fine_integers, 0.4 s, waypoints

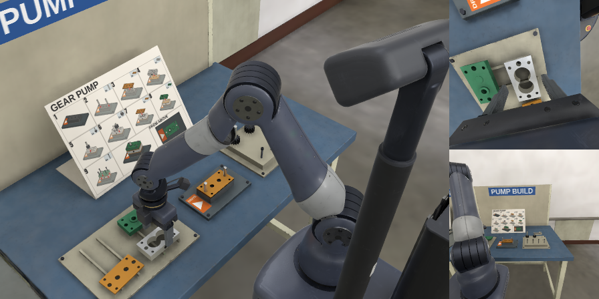R 433 220 62, 0 0 -100, -100 -3 0, 73. Base. Camera -222 700 1081, 49 -55 -67, -74 -68 2
43256,22047,6183,22547,-21861,-38,7276,0,0,0

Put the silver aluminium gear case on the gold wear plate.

43243,22203,3487,22557,-21867,-42,7276,7,25,-2
